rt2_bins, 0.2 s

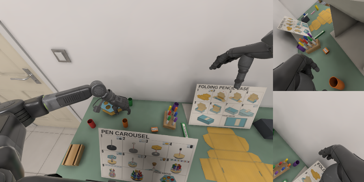R 405 -301 459, 0 0 -100, 97 26 0, 96, tips 15 -12 123, 21 106 124, 4 106 125, -13 107 122, -28 104 102. L 386 117 158, 0 0 -100, -5 100 0, 32, tips 15 -15 124, 15 -79 125, 6 -44 74, -10 -40 66, -22 -39 59. Base. Head 5 46. Camera 71 6 689, 69 6 -72, 9 -100 0

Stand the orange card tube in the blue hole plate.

0 128 128 128 128 128 128 0 128 128 128 128 128 128 128 128 128 128 128 128 128 128 128 125 125 101 128 128 123 187 128 129 128 128 128 128 129 128 129 128 127 128 129 128 128 128 128 128 128 128
